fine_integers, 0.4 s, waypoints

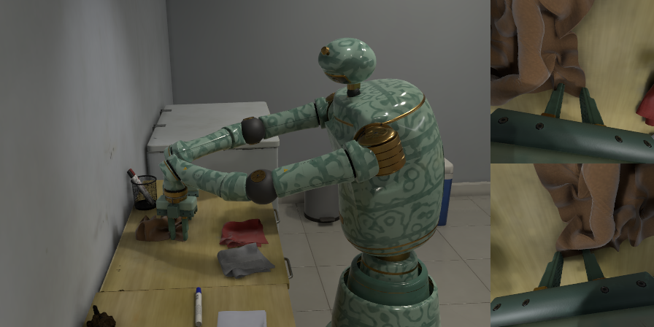R 661 -71 764, 0 -1 -100, 100 3 0, 33. L 662 66 764, 0 0 -100, -98 21 0, 27. Base. Camera 497 1508 1482, -3 -94 -33, -100 4 -3
66083,-7134,76380,21807,22531,-86,3284,66170,6596,76361,19750,-24380,6,2698,0,0,0

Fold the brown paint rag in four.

66149,-7117,76087,21793,22523,-205,2881,66194,6603,75997,19759,-24380,9,2402,6,2,0
